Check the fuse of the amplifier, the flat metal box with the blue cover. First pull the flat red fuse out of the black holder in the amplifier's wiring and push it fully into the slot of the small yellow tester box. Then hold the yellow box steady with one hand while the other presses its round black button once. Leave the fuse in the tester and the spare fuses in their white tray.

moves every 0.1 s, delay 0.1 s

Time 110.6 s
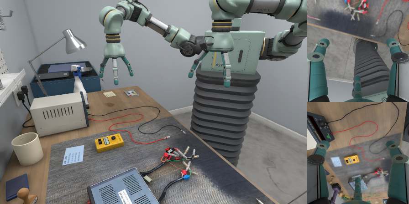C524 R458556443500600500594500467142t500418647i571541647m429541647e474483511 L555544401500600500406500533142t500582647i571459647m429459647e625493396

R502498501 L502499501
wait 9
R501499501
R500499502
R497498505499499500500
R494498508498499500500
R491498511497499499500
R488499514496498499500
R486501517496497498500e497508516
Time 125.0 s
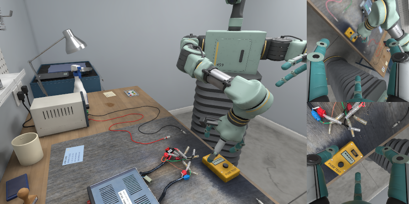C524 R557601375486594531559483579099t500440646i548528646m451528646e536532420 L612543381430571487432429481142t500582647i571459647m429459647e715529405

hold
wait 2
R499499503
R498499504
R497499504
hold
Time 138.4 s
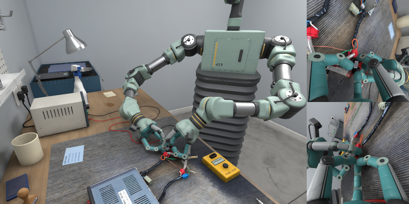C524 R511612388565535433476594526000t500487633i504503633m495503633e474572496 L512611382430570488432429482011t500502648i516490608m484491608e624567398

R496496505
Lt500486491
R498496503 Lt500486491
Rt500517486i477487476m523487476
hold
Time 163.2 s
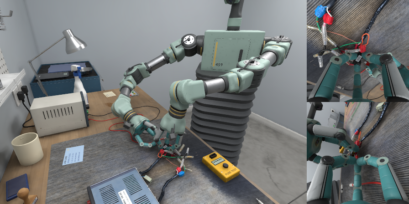C524 R505611393570538439471593525000t500487633i505502634m495502634e473569496 L513610386479598504408481464018t500519645i509496646m482487646e591543411

R498488504 L511500494t499471482
R499487503 L512500494t499471482
R501486501 L512500494t499471482
R501487501 L512501494t499471482i470518474
R501490501 L509500496t499471482
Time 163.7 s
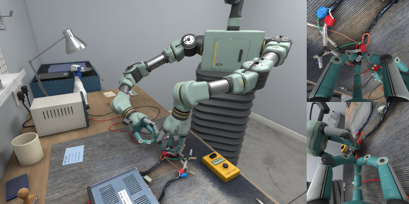C524 R504607394570538439471593525000t500487633i505502634m495502634e471567498 L516611384479598504408481464018t500519645i509496646m482488646e594544408

R501493501 Lt499471482
Lt499471482
Lt499471482m534523471
Lt499471482
hold
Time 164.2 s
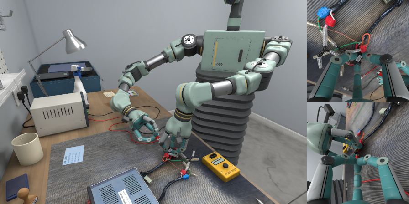C524 R504605394570538439471593525000t500487633i505502634m495502634e471566498 L517611382479598504408481464018t500519645i509496646m482488645e596544406

Rt500518486i477487476m523487475 L503499501t499484493i483510489m519513489
Rt500515489i481489481m520489480 Lt500499500i499500500m501500500
Rt500513490i483491483m517490483 Lt500501500i501499500m499499500
Rt500511492i484492486m516491486 L503499502t500502499i502499500m498499500
Ri486492487m514492487 Lt500502499i503498500m498498500
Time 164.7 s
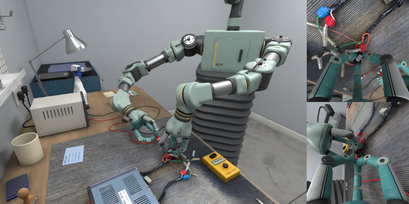C524 R504605394570538439471593525000t500487633i505502634m495502634e471566498 L518611382479598504408481464021t500521646i510495646m481487646e596544406

Rt500510493i487493489m513493488 Lt500506500i510494501m495497500
Rt500509493 Lt500507500i516489501m494497500
Rt500509494i488494490m512493490 Lt500507500i517488500m496499500
Rm512494490 Lt500501500i514491500m500501500
Lt500498500i510494500m502502500
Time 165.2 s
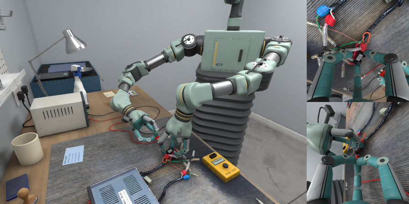C524 R504605394570538439471593525000t500487633i505502634m495502634e471566498 L518611382479598504408481464042t500530646i522487646m474484646e596544406

Rt500508494i489494491 Lt500497501
Rm511494490 Li503499501
Li501501501
Li499502501
Li498503501
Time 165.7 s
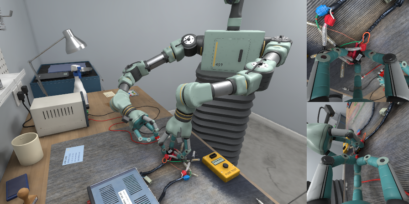C524 R504605394570538439471593525000t500487633i505502634m495502634e471566498 L518611382479598504408481464045t500528647i530481646m476486646e596544406

Rm511494491 Li497504501
Li496504500
Li496504500
Li496503500
L503496502i497503500
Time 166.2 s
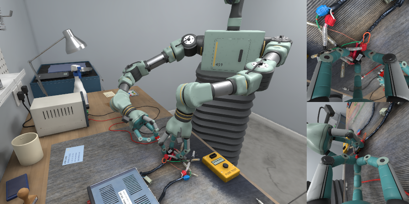C524 R504605394570538439471593525000t500487633i505502634m495502634e471566498 L518611382479598504408481464042t500528647i527484647m476486646e596544406

L504491501i498502499
Rt500508495 L506483501i500500499
R502491501 L509474500
R502478500 L514464499500501502500
R509469498504501503500e490477497 L525462494499504506500
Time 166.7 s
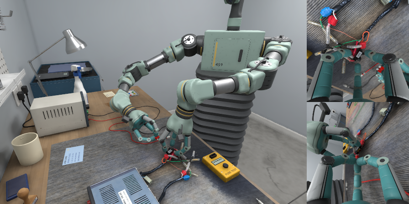C524 R504605394570538439472593525000t500487633i505502634m495502634e471566498 L519607382479598503408481464039t500528647i524487646m476486646e598542404

R520469495511503509500e487464490 L538469489499508511500
R532473492517505513500e488458479 L550477483498512516500
R540481488522506517500 L560484479497515520500
R544488486525507519500 L565488477497517523500e597529474
R546493485527507521500 L569491476496518525500
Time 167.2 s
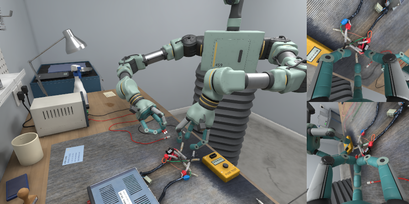C524 R512595391562555444462583540000t500487633i505502634m495502634e466552494 L533595377464593504409466476040t500528647i524487646m476486646e624540389

R546495484527508523500 L570492475496518526500
R546496484528509524500 L571492474496518526500
R547497483528509524500 L570492473496519526500
R547497483528509524500 L565493475496517524500
R548497483528508523500 L558494478496515522500
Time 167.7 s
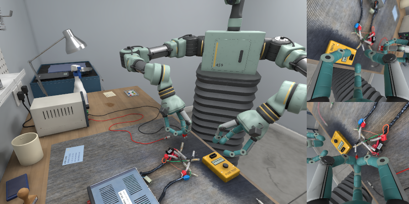C524 R530595385534589468447546571000t500487633i505502634m495502634e474537465 L561592366435575513425434501040t500528647i524487646m476486646e664553386

R548498483528508523500 L546495483497512517500
R548499484528508523500 L534495488497510513500
R545503486526507521500 L520496493498506508500
R539508488522506518500
R527515493514504512500
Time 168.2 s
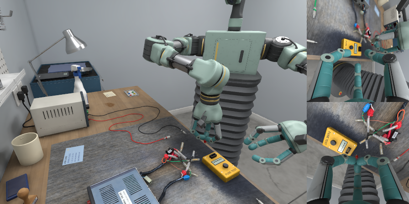C524 R547595379503600502448500586000t500487633i505502634m495502634e507523432 L579590359422559522443419515040t500528647i524487646m476486646e680559391

R514519498507502507500
R504516501
hold
hold
hold
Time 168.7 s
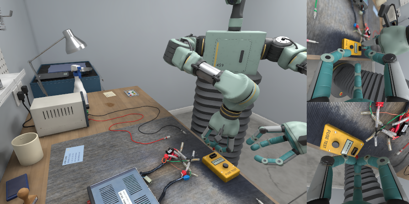C524 R556602377490598519454479586000t500487633i505502634m495502634e524526424 L580590359421557523445418516040t500528647i524487646m476486646e680559391

R500499502
hold
hold
hold
R498499502 L498499502
R497499503 L497499502
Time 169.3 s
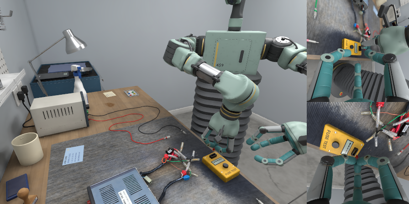C524 R556602377490598518454479586000t500487633i505502634m495502634e524526424 L580590359421557523445418516040t500528647i524487646m476486646e680559391

L497499502
hold
hold
hold
R499502503493500496500 L499501502t500498499i499500500
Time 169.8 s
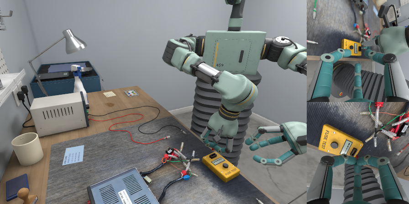C524 R555602377490598518454479586000t500487633i505502634m495502634e523526424 L580590359421557523445418516040t500528647i524487646m476486646e680559391

R498505504488499493500 L499503502t500495498i495503498m505503498
R498506504488499492500 L498507502t500498500i498501500m502502500
R499505503 L498510502t500497499i497502499m503502499
R500505502497500498500 L498512502t500501501i500499501m499500501
R500505501 L499513501t500498499i497501499m503502499
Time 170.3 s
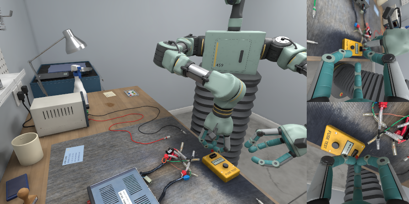C524 R555604378497600507452493587000t500487633i505502634m495502634e514528427 L579593359421557523445418516033t500524646i521488646m479488645e679560392

R500505501 L499512501t500502501i501499501m498499501
R500505501 L499512501t500497499i496502499m504502499
R500505502 L498512502t500501501i501499501m499499501
R500506502 L498512502
R500506502 L498512502m498499501
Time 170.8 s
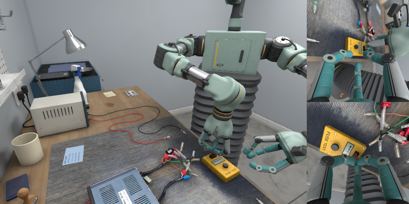C524 R555607377497600506452493587000t500487633i505502634m495502634e514530427 L579598359421557523445418516031t500524646i520488646m480488646e678563392

R499507502 L498512502
R499508502 L498511502
R499509502 L498509501
R499510502 L499507501
R499511502 L499505500
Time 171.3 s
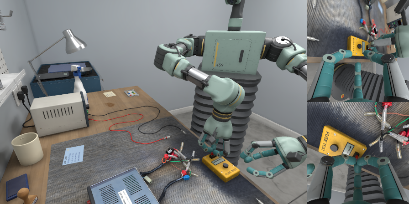C524 R555608377497600506452493588000t500487633i505503633m495503633e514531427 L578603359421557523445418516033t500525647i521487646m479488646e677566393

L499503500
R499510502
hold
hold
hold
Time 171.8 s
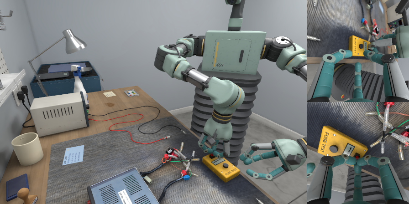C524 R555609377497600506452494587001t500487632i505503633m495503633e514532427 L578605359421557523445418516033t500525647i521487646m479488646e676566393

R499505502 L497503502
R499504502 L495509503
R499503502 L494513503
R499501502 L493514503501501499500
R499500502 L492514503
R499499502 L492513504
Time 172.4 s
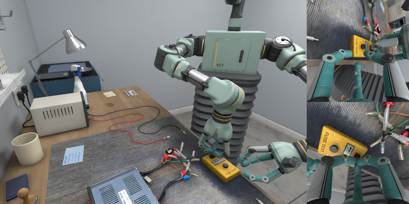C524 R555609377497600506452493587001t500487633i505503633m495503633e514532427 L576609359421557523445418516033t500525647i521487646m479488646e674568394

L492511505500500500500
R499499502 L492507504
L495504503
R499499502 L497501502
hold
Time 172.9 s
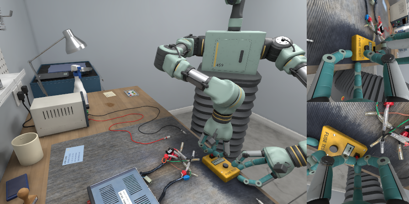C524 R555609377497600506452493587001t500487633i505503633m495503633e514532427 L573613360422557524445418516033t500525647i521487646m479488646e671570394

R499499502
hold
hold
L499499502t500495500i496503500m504502500
L499500502
Lt500495500i496503500m504502500
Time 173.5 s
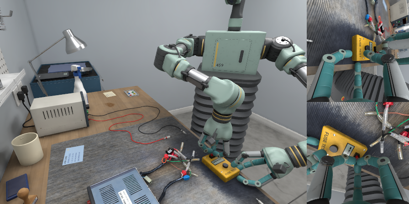C524 R555609377497600506452493587001t500487633i505503633m495503634e514532427 L573614360422557524445418516033t500525647i521487646m479488646e671571394

L499500502t500495500i496502500m504503500
L499500501t500495500i496502500m504503500
Lt500495500i496502500m504503500
L500500502t500499500i499500500m501500500
Lt500495497i494503496m507503496
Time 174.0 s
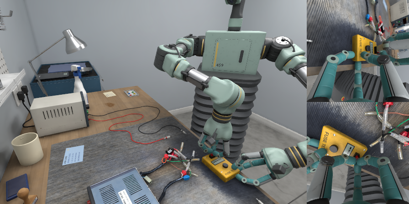C524 R555609377497600506452493587001t500487633i505503633m495503634e514532427 L573614360422557524445418516019t500516647i515491647m484491647e670571394

L499500502t500494497i493504496m508504496
Lt500493497i493504497
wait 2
Rt500506496i491495493m510495492
R499498502t500501498i499500497m501500496
Rt500496499i508505499m492505498
Rt500494500i511507500m489507499
Rt500494501
hold
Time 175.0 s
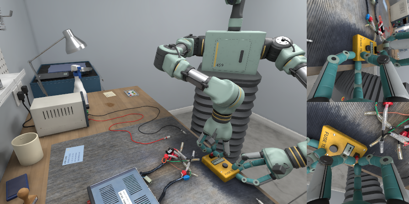C524 R555609378497600507452493587011t500484632i511506632m489506632e514532427 L573614360422557524445418516017t500516647i514492646m485492646e671571394

R500499501t500499500
hold
R500498501
R500496501
R500491501
R500486501
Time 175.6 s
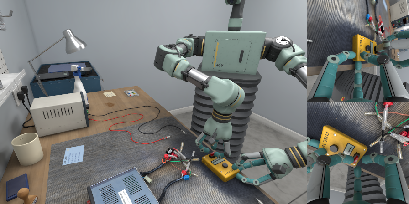C524 R555609377497600506452493587022t500481633i516510633m483509632e514531427 L573614360422557524445418516016t500516647i514492646m485492646e671571394

R503485495499500499500
R508488484497500498500
R513494474496500498500
R516499468495500498500
R515505471496500498500
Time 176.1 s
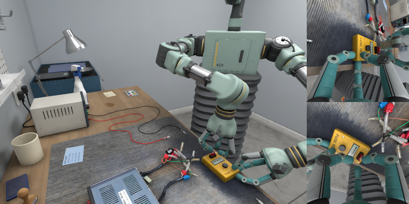C524 R557604373498600504452496588022t500481633i516510633m483510632e517529426 L573614360422557524445418516016t500516647i514492646m485492646e671571394

R510512480
R505513491498500499500
R501509498
hold
hold
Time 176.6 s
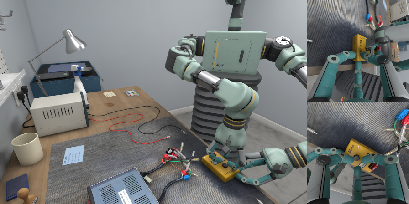C524 R562608364500600501452500588022t500481633i516510633m483510632e525533423 L573614360422557524445418516016t500516647i514492646m486492646e671571394

hold
Rt500505500i496497499m504498500
R500500501t500506500i495497499
Ri495497500m504498500
R500501501t500504500i496498500m504498500
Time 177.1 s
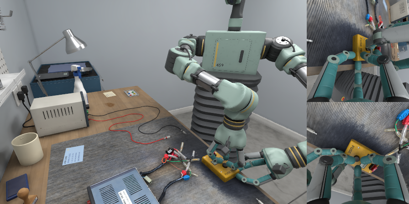C524 R562609364500600500452500588014t500485633i513507632m486508633e525534423 L573614360422557524445418516016t500516647i514492646m486492646e671571394

Rt500504500i497498500m504498500
R499501502t500501499i498499499m502499499
R499502502t500503498i495497497m505497497
R499504502t500501499i499499499m501499499
R499505501t500503499i496498498m504498498
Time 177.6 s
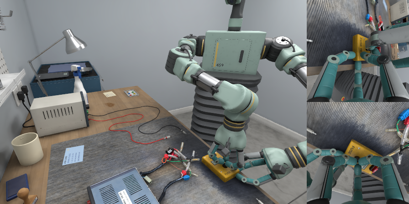C524 R562610364500600500452500588004t500490631i508504631m491505631e526534423 L573614360422557524445418516016t500516647i514492646m486492646e671571394

R499504501t500505498i494497496m506497496
R499504502t500500501i500500501m500500501
R499503502t500498502i502502502m499501502
hold
Rm499501502 Lt500493497i495504497m506504498
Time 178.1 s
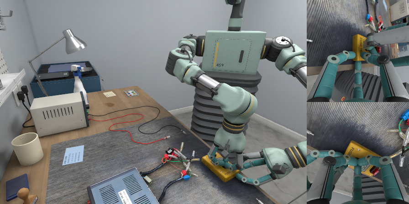C524 R562612364500600500452500588001t500491631i507504631m492504631e526536423 L573614360422557524445418516016t500516647i514492646m486492646e671571394

R500497502t500498502
R500492502t500497502m498501502
R500488502t500497502i501500501
R499486502
Rt500501500
R499493502m500500499
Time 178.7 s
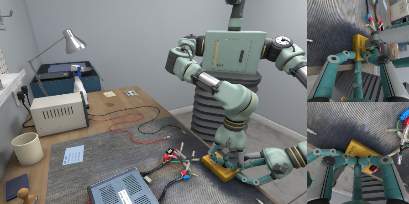C524 R562609364500600500452500588006t500488633i509505633m491505633e525534423 L573614360422557524445418516015t500516647i514493646m486493647e671571394

R500497502t500501499
hold
hold
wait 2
R496490503t500496500i504502500m496502500 Lt500495498i497502499m504503498
R493481504t500488500i511506500m489506500 L500496501t500498499i499501499m501501499
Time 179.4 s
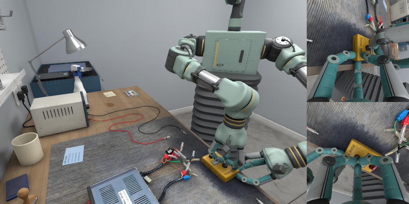C524 R562608364500600500452500588005t500489632i509505633m491505632e525533423 L573614360422557524445418516015t500516647i514493646m486493647e671571394

R488469505 L507484500t500501500i501500500m499500500
R486461506t500492500 L514470497t500502500i502499500m498499500
R486459507i503502500 L517457496t500505500i504498500m496498500
R488462507 L516451497t500512500i511493501m490493500
R490470506 L513449498t500512500i511493501m490493500
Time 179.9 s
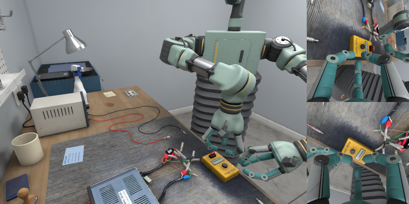C524 R557596365500600500452500588029t500477632i519511633m480511632e520525425 L576607359422557524445418516019t500518647i515492646m484492646e675567393

R492478505 L510451498t500509500
R494487503 L506464499
Lm498499500
hold
R499498502 L500497502i500499500
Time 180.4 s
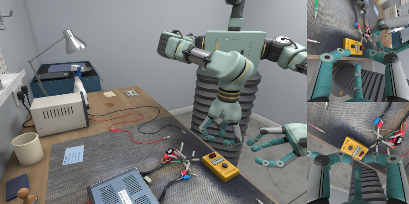C524 R555588367500600500452500588030t500477632i520511633m480511632e517519426 L581590358422558524445418516044t500530646i526486647m474485646e680559391

hold
hold
hold
hold
hold
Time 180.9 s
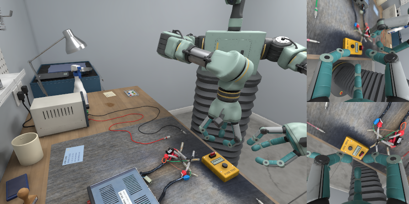C524 R554587367500600500452500588030t500477632i520511633m480511632e517519427 L581590358422557524445418516044t500530646i526485647m474485646e680559391

hold
hold
hold
hold
hold
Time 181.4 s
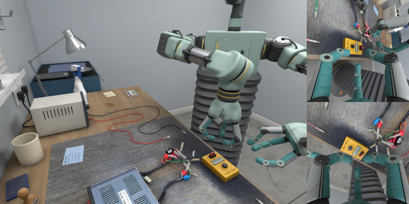C524 R554587367500600500452500588030t500477632i520511633m480511632e517519427 L581590358422557524445418516044t500530646i526485647m474485646e680559391

done
